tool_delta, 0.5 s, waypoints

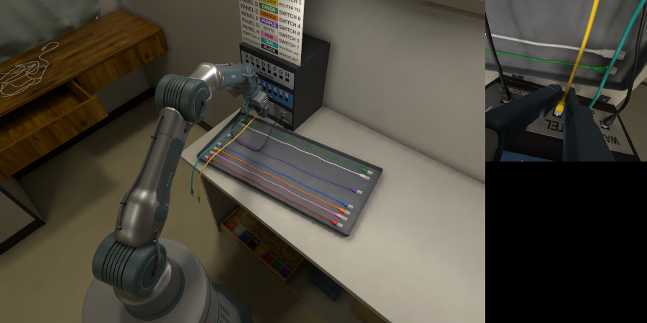R 0 873 979, 24 94 24, -71 0 70, 10. Base. Camera 1681, -7 77 64, 100 9 0

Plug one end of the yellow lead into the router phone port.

R491500503500500500490 B500500500
